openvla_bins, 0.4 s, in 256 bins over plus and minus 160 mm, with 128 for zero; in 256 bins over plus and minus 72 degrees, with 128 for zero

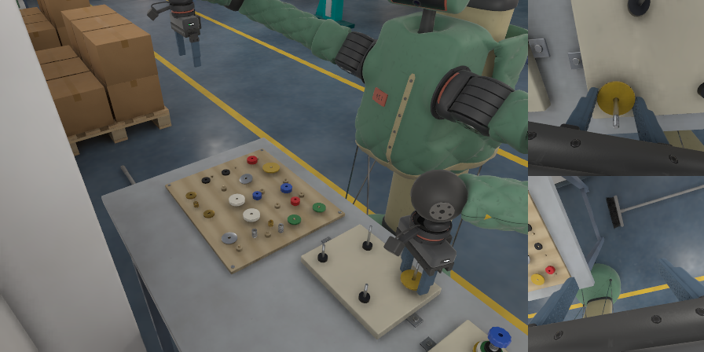R -226 -360 1194, 3 81 59, -51 -49 70, 110. L 299 201 786, 3 81 59, -28 -56 78, 49. Camera 1497, -3 -81 -59

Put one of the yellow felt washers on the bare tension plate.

128 128 128 128 128 128 255 128 130 129 128 128 128 137
